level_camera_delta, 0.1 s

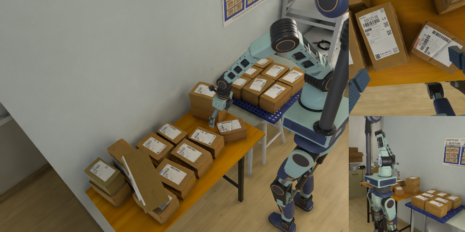R 72 1058 1058, -14 98 13, 61 -2 79, 138. Base. Camera 2027, -11 68 72, 99 16 0

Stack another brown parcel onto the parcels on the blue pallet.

R485518457498498500500 B500500500
